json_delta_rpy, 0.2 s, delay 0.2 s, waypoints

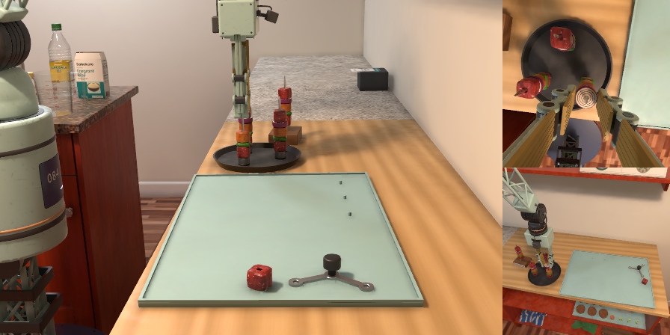R 633 -46 1030, -1 0 -100, -2 -100 0, 37. Base. Camera 744 -1412 1308, -7 95 -30, 100 6 -3

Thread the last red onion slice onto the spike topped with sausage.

{"arm": {"position": {"x": -0.6, "y": -0.6, "z": -35.5}, "rotation": {"roll": 0.0, "pitch": -0.3, "yaw": 0.0}, "grip": 0.31}, "base": {"forward": -0.7, "left": 0.0, "turn_left": 0.0}}
